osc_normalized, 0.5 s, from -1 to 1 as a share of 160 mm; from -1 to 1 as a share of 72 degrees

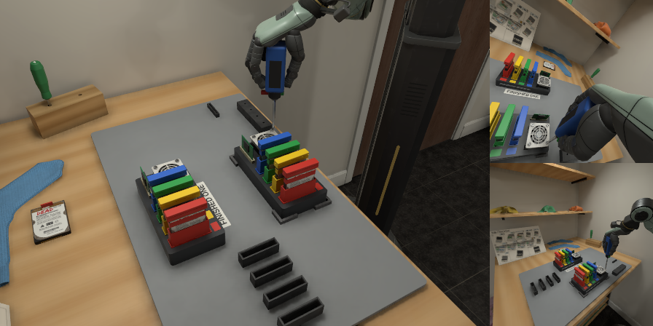R 198 292 218, 0 3 -100, 96 27 1, 35, tips 22 26 148, 30 81 150, 6 79 150, -14 52 68. Base. Camera 13 1063 649, 24 -72 -65, -95 -31 0

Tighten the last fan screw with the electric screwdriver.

[0.000, 0.000, 0.000, 0.003, 0.001, 0.005, 0.66, 0.000, 0.000, 0.000, 0.000, 0.000, 0.000, 0.000, 0.000, 0.000, 0.000, 0.000, 0.000, 0.000, 0.000, 0.000]
